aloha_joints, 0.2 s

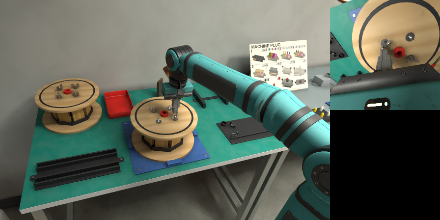R joints 5 -7 100 0 86 17, 587 -40 172, 0 1 -100, 37 93 1, 0. Camera 38 474 728, 61 -51 -60, -61 -79 5
[0.079, -0.118, 1.750, 0.006, 1.506, 0.300, 0.00]

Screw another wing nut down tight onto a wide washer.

[0.094, -0.154, 1.784, -0.002, 1.514, 0.224, 0.00]
